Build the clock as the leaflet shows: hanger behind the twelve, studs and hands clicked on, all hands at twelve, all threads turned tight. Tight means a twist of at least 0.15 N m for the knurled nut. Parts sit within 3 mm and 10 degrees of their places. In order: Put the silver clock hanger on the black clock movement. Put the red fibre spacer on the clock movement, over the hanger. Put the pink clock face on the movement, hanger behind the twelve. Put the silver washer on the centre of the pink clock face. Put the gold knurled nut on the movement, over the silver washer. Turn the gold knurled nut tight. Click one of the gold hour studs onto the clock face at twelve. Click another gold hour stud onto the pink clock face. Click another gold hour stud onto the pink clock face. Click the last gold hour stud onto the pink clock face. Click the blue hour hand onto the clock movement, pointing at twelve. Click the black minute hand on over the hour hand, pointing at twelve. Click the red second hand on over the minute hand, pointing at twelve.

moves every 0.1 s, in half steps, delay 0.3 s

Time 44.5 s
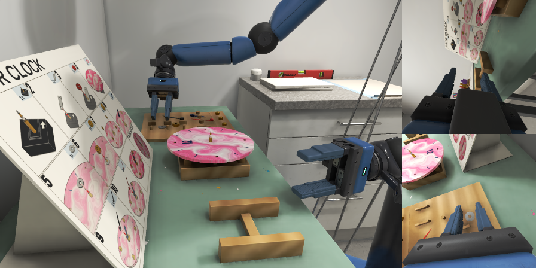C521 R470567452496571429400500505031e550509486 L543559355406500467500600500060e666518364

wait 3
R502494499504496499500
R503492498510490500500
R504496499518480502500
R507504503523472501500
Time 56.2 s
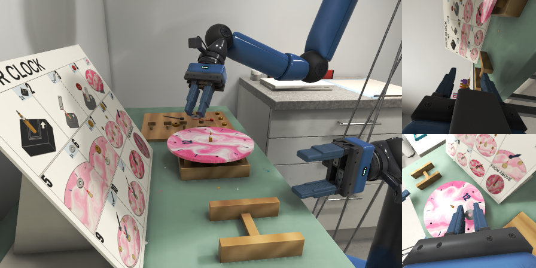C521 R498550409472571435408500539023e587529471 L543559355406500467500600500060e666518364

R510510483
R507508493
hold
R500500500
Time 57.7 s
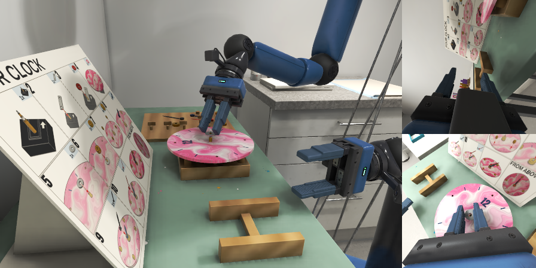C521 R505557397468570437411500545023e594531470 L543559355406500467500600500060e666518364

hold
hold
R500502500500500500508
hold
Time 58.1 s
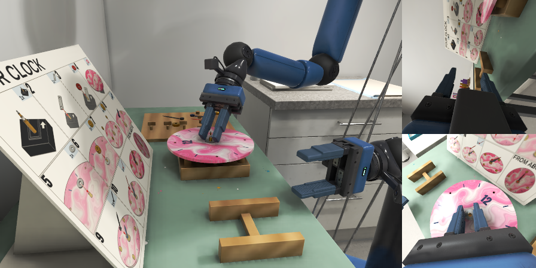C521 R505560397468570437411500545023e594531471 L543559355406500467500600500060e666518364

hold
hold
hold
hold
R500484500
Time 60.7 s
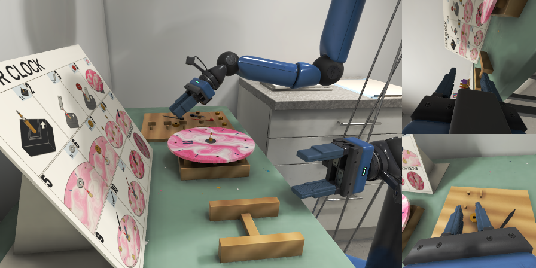C521 R480564457428560466458500591031e602532479 L543559355406500467500600500060e666518364

hold
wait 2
R502510499
R502522499
R500522500
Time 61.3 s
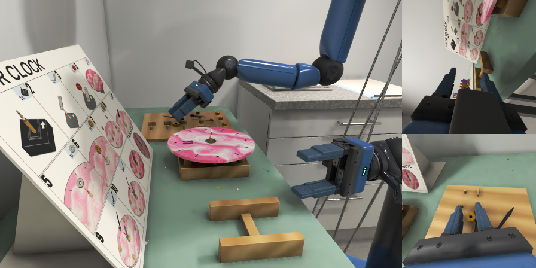C521 R479567458427560467459500591031e602532479 L543559355406500467500600500060e666518364

R500518500
hold
R500504500
R500500500
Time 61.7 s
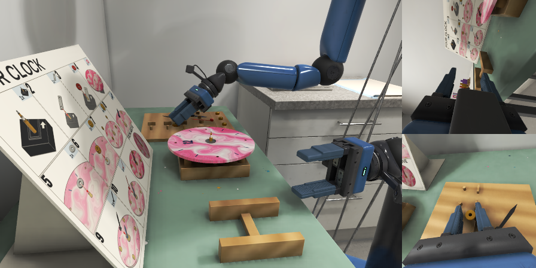C521 R479570458427560467459500591031e602532479 L543559355406500467500600500060e666518364

R500498500499502498469
hold
R500500500500500500500
hold
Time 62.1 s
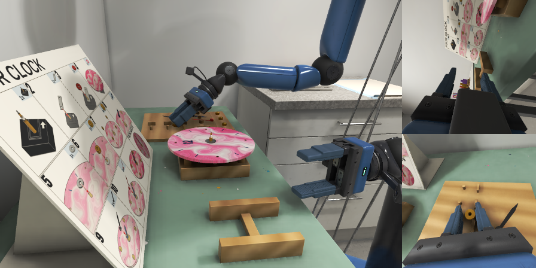C521 R479572458427560467459500591031e602532479 L543559355406500467500600500060e666518364

hold
hold
hold
hold
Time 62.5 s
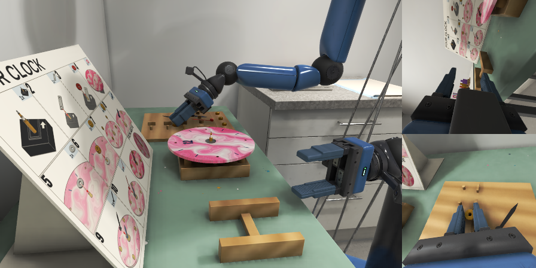C521 R479571458427560468459500591023e602532479 L543559355406500467500600500060e666518364

R502482499
R503462493500498500500
R511444475500492500500
R521432453500486500500
R531438433500482500500
R538450416498478501500
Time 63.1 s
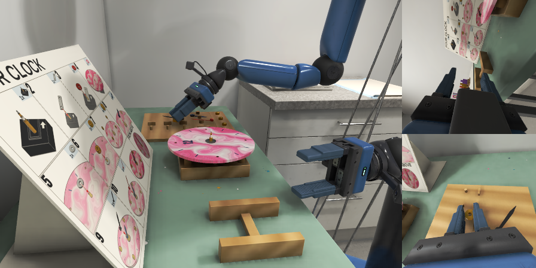C521 R480568458427560467459500591023e602532479 L543559355406500467500600500060e666518364

R544462407498474501500
R546472406500472500500
R546480403500472500500
R546486403499474498500
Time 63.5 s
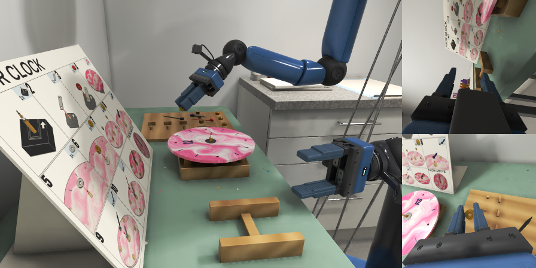C521 R487553441433560456445500584023e604533478 L543559355406500467500600500060e666518364

R546494406499476498500
R543498413498480501500
R535502426498484501500
R528508443500488500500
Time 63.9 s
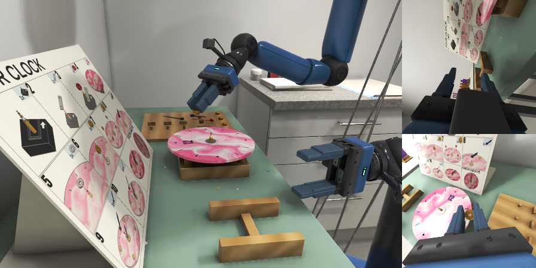C521 R498549420443560444430500571023e605533477 L543559355406500467500600500060e666518364

R518510463
R510510480
R506508491
hold
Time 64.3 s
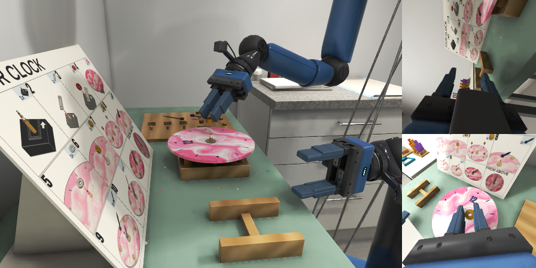C521 R505551405449560438422500563023e605533476 L543559355406500467500600500060e666518364

hold
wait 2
R497500490500498500500
R496502478
R496504474
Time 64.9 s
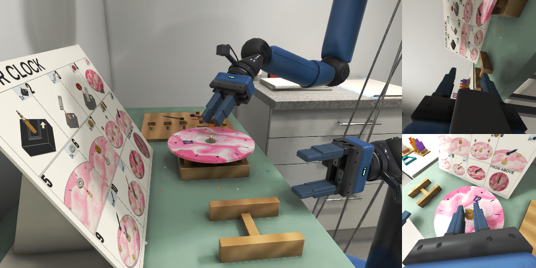C521 R506552403449560438422500563023e605533476 L543559355406500467500600500060e666518364

R495510476
R497520485
R499526496
R501524502
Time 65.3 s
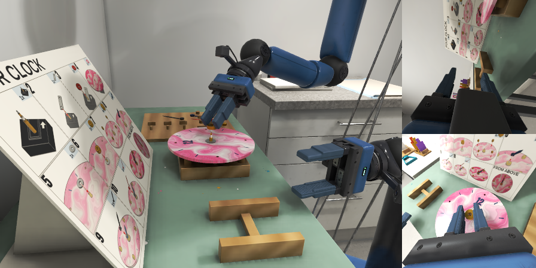C521 R506552400450560438422500562023e603532475 L543559355406500467500600500060e666518364

R501518502
hold
R500502500
hold
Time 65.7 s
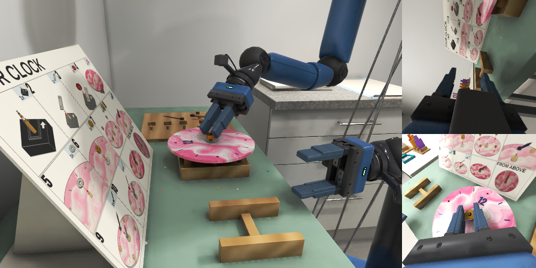C521 R505558397450560438422500562023e603532474 L543559355406500467500600500060e666518364

hold
R500502500500500500510
R500502500500500500507
hold
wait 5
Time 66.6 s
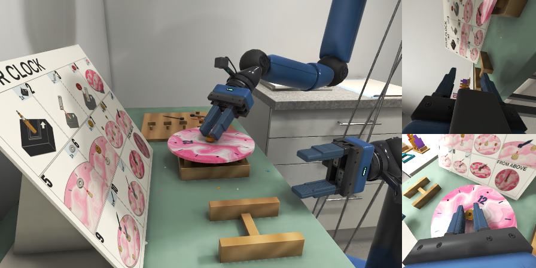C521 R505558397450560438422500562023e603532475 L543559355406500467500600500060e666518364

hold
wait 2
R500488500504496502500
R500480500510490507500
R500482500524474520500
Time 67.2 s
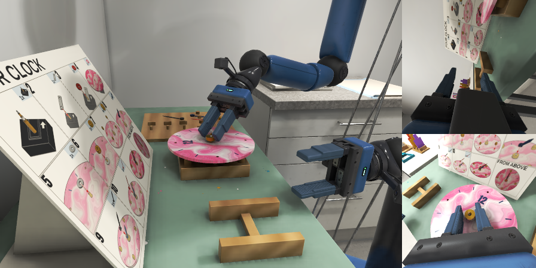C521 R505559397450560438422500562030e603532475 L543559355406500467500600500060e666518364

R500490500539456534500
R501494502547446538500
R501496502550442538500
R501496502548440539500
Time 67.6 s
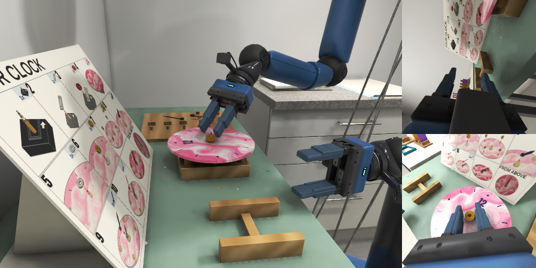C521 R505556397452562438416488554030e602532474 L543559355406500467500600500060e666518364

R501496502548438539500
R501496502547436538500
R502496499544434537500
R503498500543432536500
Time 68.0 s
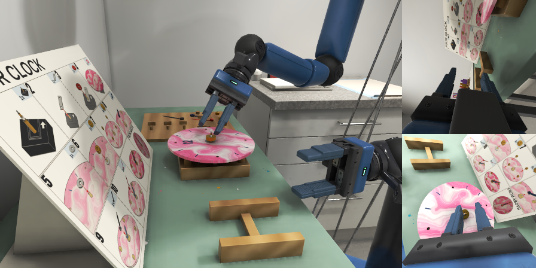C521 R506555397457570443413450504030e597531471 L543559355406500467500600500060e666518364

R501498502543432533500
R501498502542432531500
R500496500541430532500
R500498500539428531500
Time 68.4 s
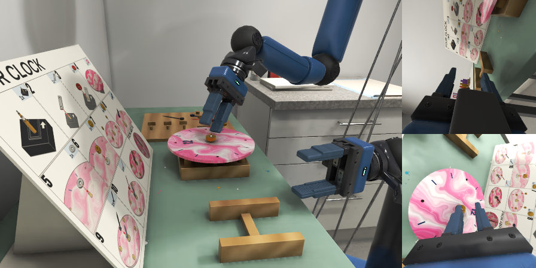C521 R506554398463577448444437446030e593530468 L543559355406500467500600500060e666518364

R502498499538426529500
R503498500537424528500
R501496502536424526500
R500498500534424523500
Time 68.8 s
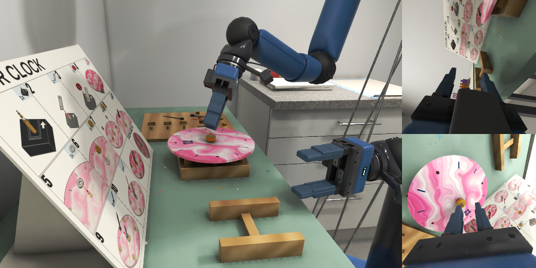C521 R506554398469584455498452412030e588529465 L543559355406500467500600500060e666518364

R499500498532422521500
R500502500532420521500
R500504500531420519500
R500504500528420519500
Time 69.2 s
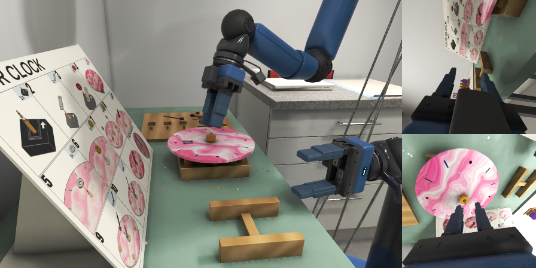C521 R506553398475589462550478416030e584527461 L543559355406500467500600500060e666518364

R501504502527420517500
R501504502527418513500
R501504502525418511500
R500506503524416510500
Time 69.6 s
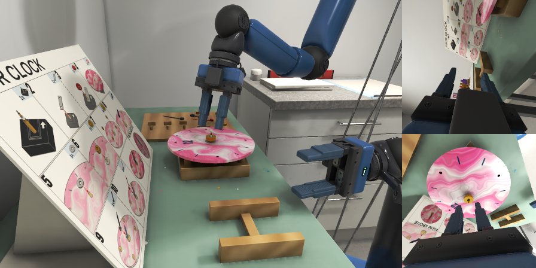C521 R506554398481594471594508466030e579524458 L543559355406500467500600500060e666518364

R501506502523416508500
R500504500522416506500
R501506502521414505500
R502506503518414502500
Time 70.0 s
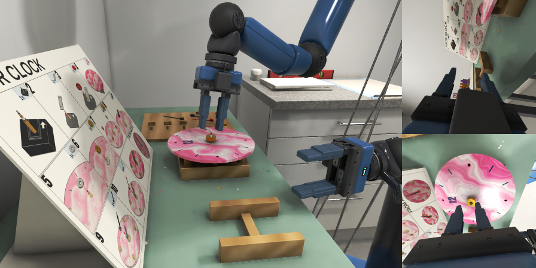C521 R506555398488597480594518530030e576522454 L543559355406500467500600500060e666518364

R502506503517416500500
R501506502514418500500
R501506502513422498500
R501508502510436497500
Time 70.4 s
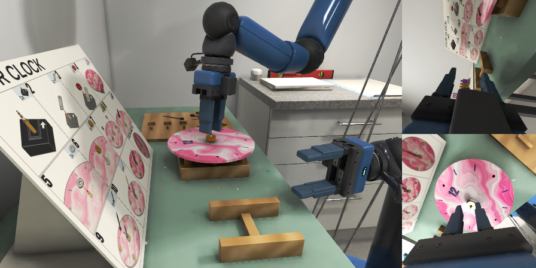C521 R507557399494599490554512583030e572519450 L543559355406500467500600500060e666518364

R501512502508454497500
R501518502503474498500
R500518500
R501512502
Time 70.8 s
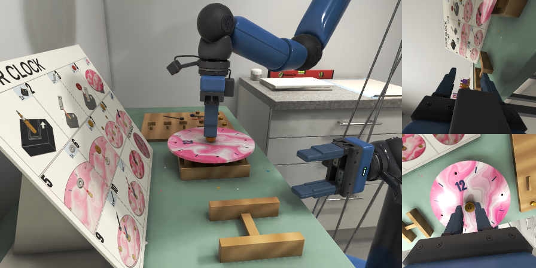C521 R507558399499600498501502600030e569516448 L543559355406500467500600500060e666518364

hold
R500500500
hold
R500500500500500500471
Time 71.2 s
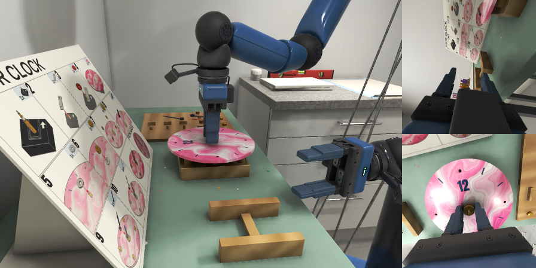C521 R507562399500600500489500599030e569516447 L543559355406500467500600500060e666518364

hold
hold
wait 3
R500500500500508500500
R500500500500546500500
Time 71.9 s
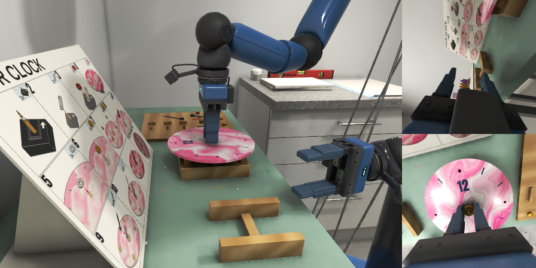C521 R507562399500600500489500599023e569516447 L543559355406500467500600500060e666518364

R500500500500588500500
R500500500500608500500
R500500500500612500500
R500500500500610500500
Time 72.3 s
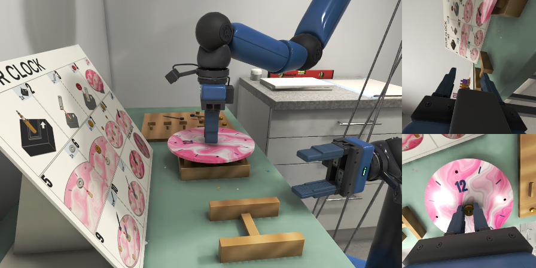C521 R507562399500600500505500600023e569516447 L543559355406500467500600500060e666518364

R500500500500610500500
R500500500500612500500
R499500498500612500500
R499500498500610500500
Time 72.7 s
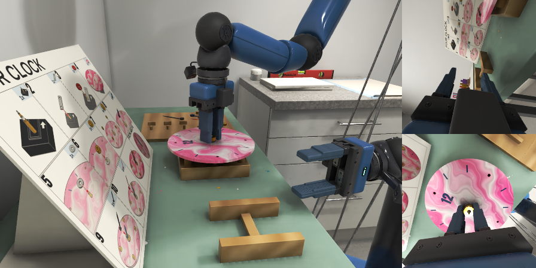C521 R507562399500600500577500564023e569516447 L543559355406500467500600500060e666518364

R500500500500610500500
R500500500500610500500
R500500500500610500500
R500500500500612500500
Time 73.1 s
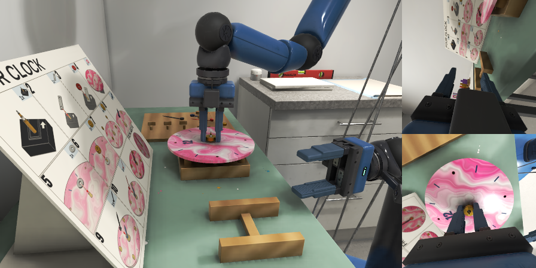C521 R507562399500600500599500484023e569516447 L543559355406500467500600500060e666518364

R500500500500612500500
R500500500500610500500
R500500500500610500500
R500500500500612500500
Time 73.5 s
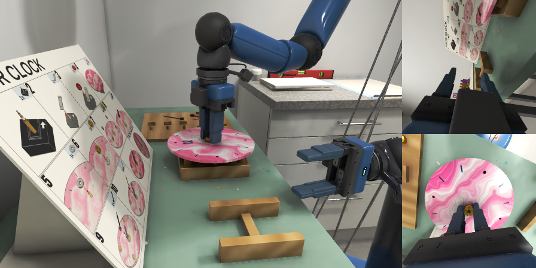C521 R507562399500600500554500416023e569516447 L543559355406500467500600500060e666518364

R500500500501612502500
R500500500501610502500
R500500500500610500500
R500500500498610501500
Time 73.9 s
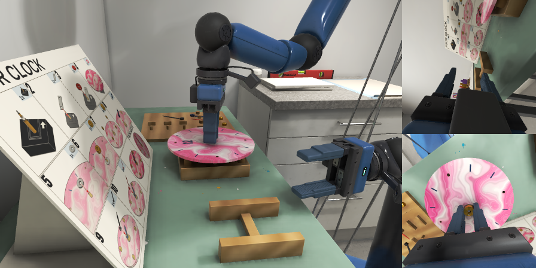C521 R507562399500600500472500404023e569516447 L543559355406500467500600500060e666518364

R500500500500610500500
R500500500500612500500
R500500500500612500500
R500500500500610500500
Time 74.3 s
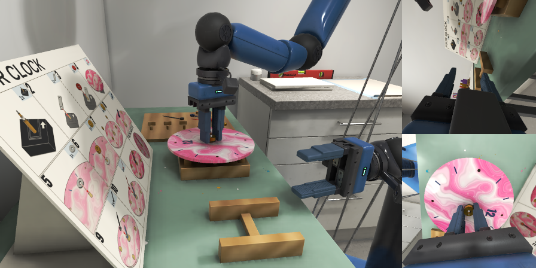C521 R507562399500600500415500448023e569516447 L543559355406500467500600500060e666518364

R500500500500602500500
R500500500501564502500
hold
R500500500500504500500
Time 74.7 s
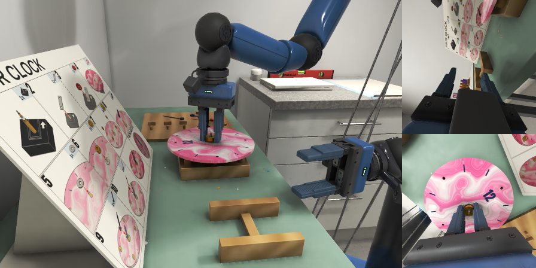C521 R507562399500600500408500540023e569516447 L543559355406500467500600500060e666518364

hold
hold
R500500500500500500510
R500500500500500500507
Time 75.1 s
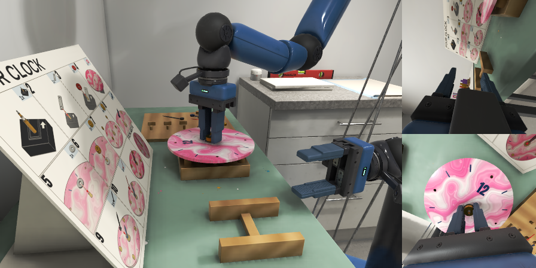C521 R507562399500600500423500564023e569516447 L543559355406500467500600500060e666518364

hold
hold
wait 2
R500500500500492500500
R500500500500452500500
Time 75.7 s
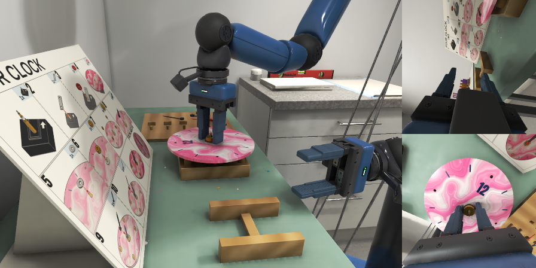C521 R507562399500600500423500564030e569516447 L543559355406500467500600500060e666518364

R500498500500412500500
R500498500500394500500
R502498499500390500500
R502498499500388500500
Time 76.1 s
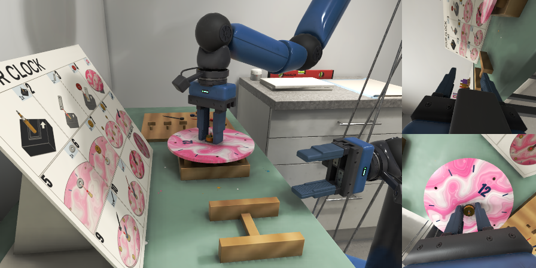C521 R507563399500600500414500551030e569516447 L543559355406500467500600500060e666518364

R500500500500390500500
R500500500500390500500
R501498502500390500500
R501498502500390500500
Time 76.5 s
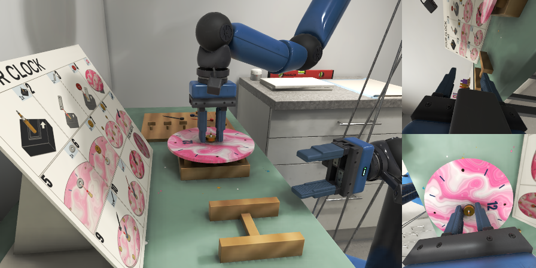C521 R507562399500600500404500471030e569516447 L543559355406500467500600500060e666518364

R500500500502390499500
R500500500502390499500
R500498500500390500500
R500498500500390500500
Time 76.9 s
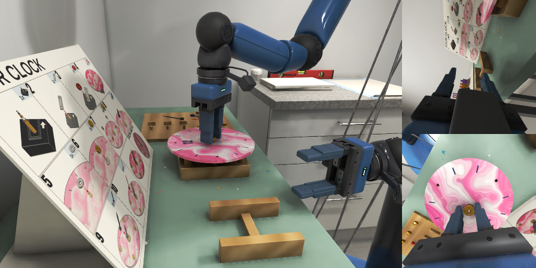C521 R507562399500600499458499409030e570516448 L543559355406500467500600500060e666518364

R500498500500388500500
R500498500500390500500
R500498500500390500500
R500500500500390500500
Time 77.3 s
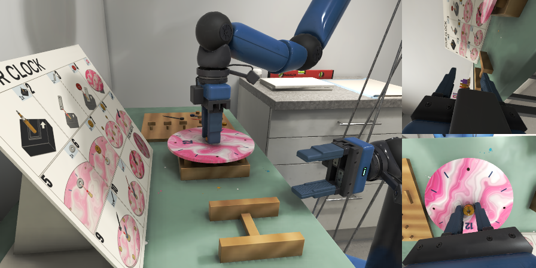C521 R507562399500600500540500408030e569516447 L543559355406500467500600500060e666518364

R500498500500390500500
R500498500500390500500
R500498500500390500500
R500500500500388500500
